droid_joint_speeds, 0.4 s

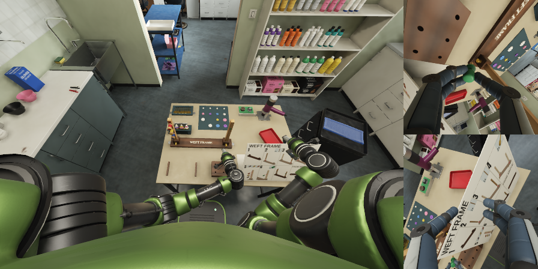R joints 46 -11 136 44 -82 108, 418 -440 321, 42 -27 -86, -83 -49 -25, 45, tips 0 -32 145, 12 31 147, -12 30 147. L joints -66 4 88 -69 -81 -74, 427 -143 160, 56 -11 -82, 76 47 45, 10, tips 0 13 143, 12 -14 146, -12 -14 145. Torso joints 825. Base. Camera 100 1 955, 51 2 -86, 4 -100 0

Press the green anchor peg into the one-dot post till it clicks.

[0.00, 0.00, 0.00, 0.00, 0.00, 0.00, 0.64, 0.000, 0.000, 0.000, 0.000, 0.000, 0.000, 0.000, 0.000, 0.000, -0.03, -0.01, -0.22, -0.73, 0.25, 0.22, 1.00, 0.000, 0.003, 0.003, 0.000, 0.000, 0.000, 0.000, 0.003, -0.002, 0.000, 0.000, 0.000, 0.000]
